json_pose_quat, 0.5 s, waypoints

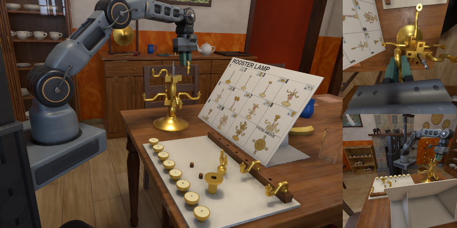R 578 -210 1055, -9 -13 -99, -83 56 0, 11. Base. Camera -406 -669 1211, 83 44 -35, 48 -88 4
{"arm": {"position": [0.578, -0.210, 1.055], "rotation": [0.069, 0.467, -0.881, 0.037], "gripper": 0.011}, "base": [0.000, 0.000, 0.000]}

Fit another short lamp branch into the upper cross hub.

{"arm": {"position": [0.579, -0.137, 1.053], "rotation": [0.068, 0.368, -0.927, 0.028], "gripper": 0.000}}
